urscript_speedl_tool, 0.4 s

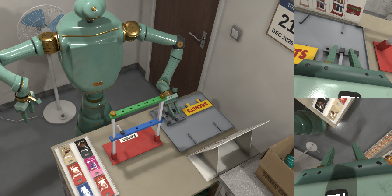R -516 1191 1043, 0 100 -1, -16 0 -99, 55. L 286 1475 1366, 42 51 -74, -87 0 -50, 36. Base. Camera 1543, 5 70 71, 100 -7 0

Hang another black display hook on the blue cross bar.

speedl(in_tool([0.000, 0.000, 0.000, 0.00, 0.00, 0.00]), a=5) # right
rq_move(128) # right
speedl(in_tool([-0.002, 0.001, 0.007, 0.00, 0.00, 0.00]), a=5) # left
rq_move(172) # left
set_base([0.000, 0.000, 0.000])
